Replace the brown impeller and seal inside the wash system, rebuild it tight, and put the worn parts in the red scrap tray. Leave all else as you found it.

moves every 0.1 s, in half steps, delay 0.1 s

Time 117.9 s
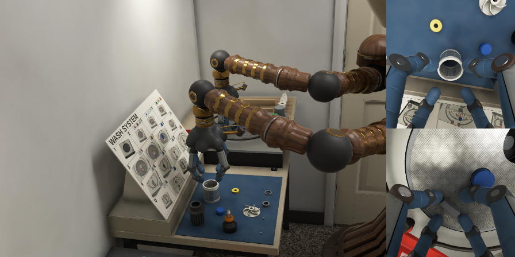C525 R514681637500600500474500403045t500468679i533500679m500532679r467500679e600624580 L495676538500600500566500425059t500539679i540500679m500461679r461500679e572624470

Rt500505500i495500500m500495500r505500500
Rt500499500i495500500m500495500r505500500
R504500502t500499500i495500500m500499500r505500500
Ri495500500r505500500
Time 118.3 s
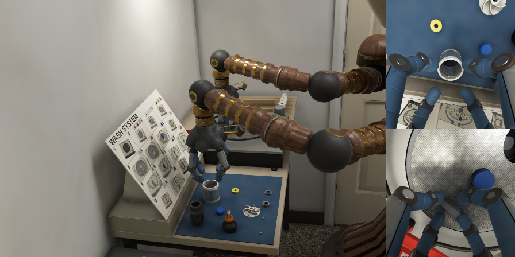C525 R514680638500600500474500403037t500471679i527500679m500528679r473500679e600624580 L496676538500600500566500425059t500539679i540500679m500461679r461500679e572624470

Ri495500500m500501500r505500500
Ri495500500r505500500
Ri495500500r505500500
Ri495500500r505500500
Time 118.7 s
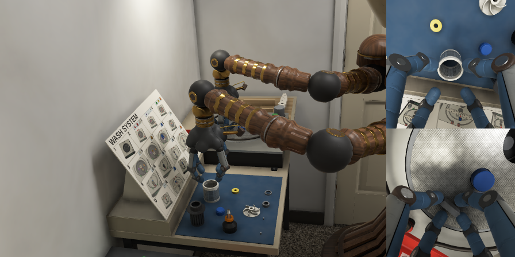C525 R515681638500600500474500403038t500470679i522500679m500528679r478500679e600624580 L495676538500600500567500425059t500539679i540500679m500461679r461500679e572624470

Ri495500500r505500500
Ri495500500r505500500
Ri494500500r505500500
Ri494500500r503500500
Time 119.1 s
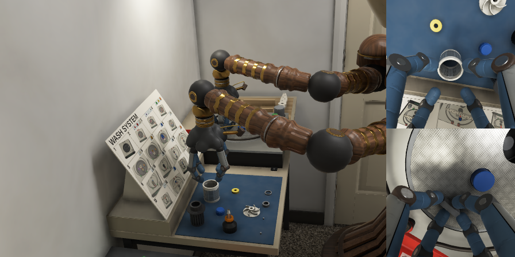C525 R515680638500600500474500403038t500470679i517500679m500528679r484500679e601624580 L496676538500600500566500425059t500539679i540500679m500461679r461500679e572624470

Rt500502500i497500499m500497499r503500499
Rt500514494i481500488m500480490r520500488
Rt500524486i467500474m500465478r535500474
Rt500529482i459500465m500458471r542500465
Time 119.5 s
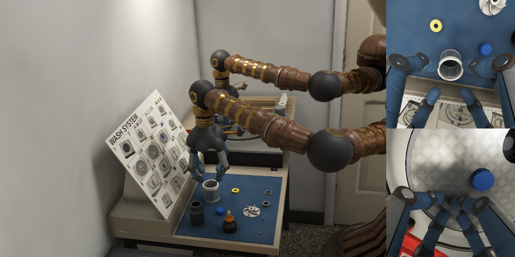C525 R515680638500600500474500403035t500472679i513500679m500527679r486500679e601624580 L496676538500600500566500425059t500539679i540500679m500461679r461500679e572624470

hold
R502498501i461500467m500460472r540499467
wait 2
R504478502
R504454505
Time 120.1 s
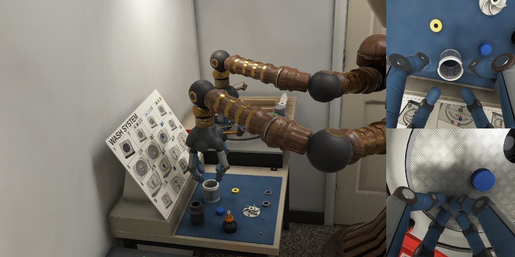C525 R515681638500600500474500403033t500473678i512500678m500526678r487501678e601624580 L495676538500600500566500425059t500539679i540500679m500461679r461500679e572624470

R507436520
R510430540
R517440566
R523456585
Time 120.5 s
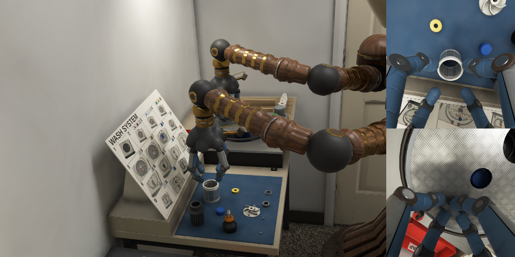C525 R516669642500600500474500403033t500473678i512500678m500526678r487501678e600618583 L496676538500600500566500425059t500539679i540500679m500461679r461500679e572624470

R525474593
R526482596
R527488598
R525494597
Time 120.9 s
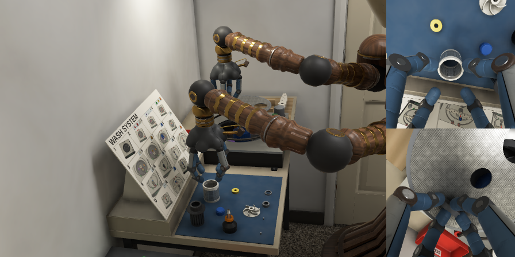C525 R520662661500600500474500403033t500473678i512500678m500526678r487500678e595612591 L495676538500600500566500425059t500539679i540500679m500461679r461500679e572624470

R525496597
R527498598
R528498597
R528500597
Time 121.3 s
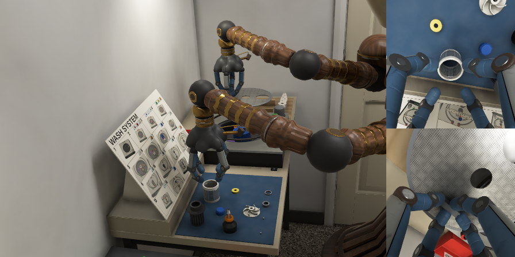C525 R525661680500600499474499403033t500473678i512500678m500526678r487500678e588610602 L495676538500600500567500425059t500539679i540500679m500461679r461500679e573624470

R526506596
R526512596
R526520596
R525528593
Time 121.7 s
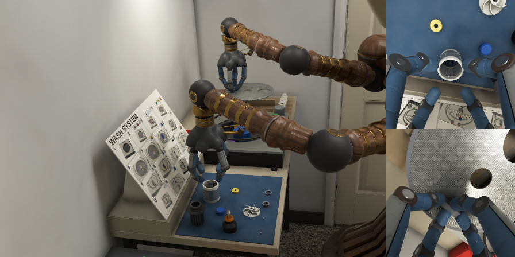C525 R530662701500600499474499403033t500473678i512500678m500526678r487500678e582609615 L496676538500600500566500425059t500539679i540500679m500461679r461500679e573624470

R522546582
R519560569
R514568551
R511568531
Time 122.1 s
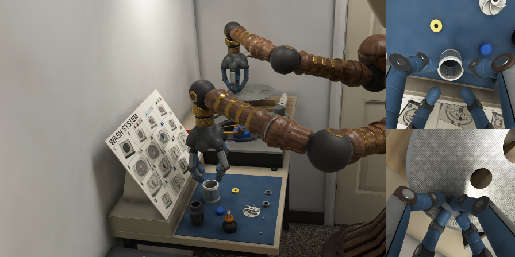C525 R535673722500600499474499403033t500473678i512500678m500526678r487500678e575612627 L496676538500600500566500425059t500539679i540500679m500461679r461500679e573624470

R506560514
R503544506
R504528502
R504514500
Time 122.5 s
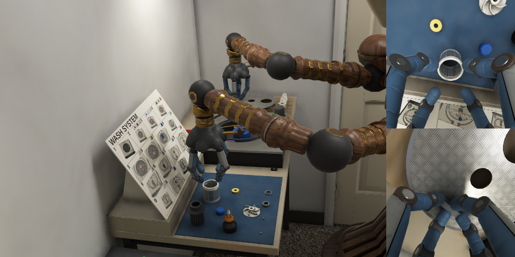C525 R536685726500600499474500403033t500473678i512500678m500526678r487501678e573618629 L495676538500600500567500425059t500539679i540500679m500461679r461500679e573624470

R502506501
R502504501
hold
hold
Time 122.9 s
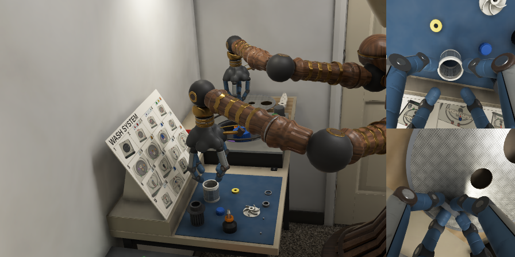C525 R536688726500600500474500403033t500473678i512500678m500526678r487501678e573620629 L496676538500600500566500425059t500539679i540500679m500461679r461500679e573624470

Rt500515492i479500486m500478488r522500486
Rt500501500i499500500m500499500r501500500
Rt500499500i501500500m500501500r499500500
Rt500499500i501500500m500501500r499500500
Rt500498499i502500499m500501499r499500499
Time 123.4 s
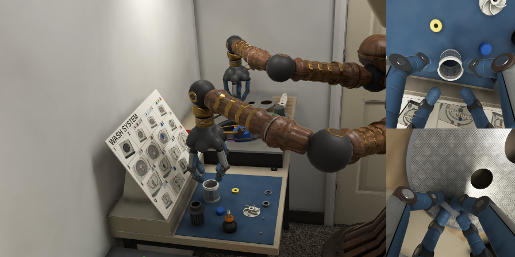C525 R536688726500600500474500403036t500472679i513500679m500528679r485501680e573620629 L495676538500600500566500425059t500539679i540500679m500461679r461500679e573624470

Rt500498499i503500499m500502499r498500499
Rt500491500i514500500m500509500r487500499
Rt500488501i527500500m500514501r474500499
Rt500489501i522500501r472499499
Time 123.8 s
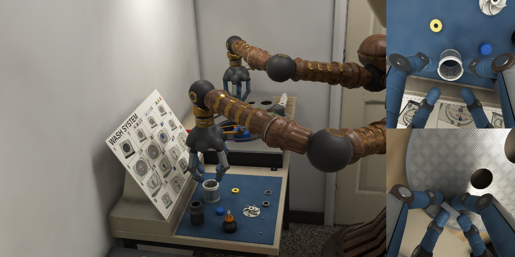C525 R536688726500600500474500403042t500468678i517500678m500530678r482501678e573620629 L495676538500600500566500425059t500539679i540500679m500461679r461500679e573624470

Rt500491501i512500501m500510501r486499501
Rt500500501m500501501r498500502
Rt500505499i493500498m500493498r507500499
Rt500517494i479500491m500477491r522500491
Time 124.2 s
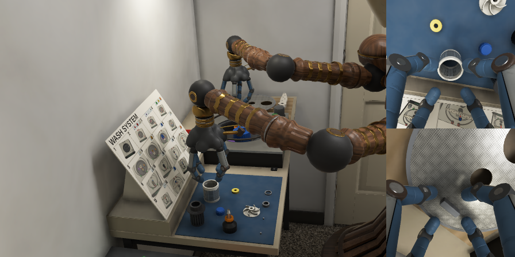C525 R536688726500600500474500403064t500457679i537500678m500541678r459500679e573620629 L496676538500600500566500425059t500539679i540500679m500461679r461500679e573624470

Rt500526488i465500481m500463481r535500481
R502498501t500525488i468500481m500466481r533500481
Rt500515493i484500492m500480490r515500493
R502496501t500510496i501500503m501488495r498500503
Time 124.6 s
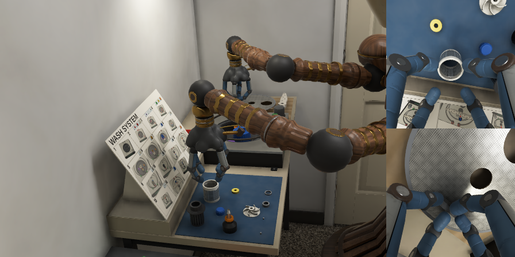C525 R536689726500600500474500403033t500471675i511500666m500524672r488500666e573620628 L495676538500600500566500425059t500539679i540500679m500461679r461500679e573624470

R504496502t500504499i507500506m500495499r491500506
R504496502t500501500i512500507m500499500r488500507
Rt500499501i513499507m500501501r486500507
Rt500501501i508500505m500501502r491500505
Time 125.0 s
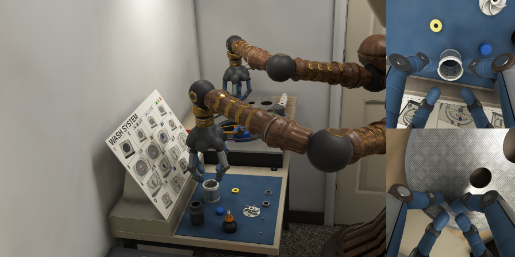C525 R536688726500600500474500403036t500470676i516500671m500525674r481500671e573620628 L495676538500600500566500425059t500539679i540500679m500461679r461500679e573624470

Rt500500501i505500503m500502502r494500503
Rt500500501i504500502m500503502r496500502
Rt500499501i503500502r497500502
R502498501t500496501i506500502m500506502r494500502
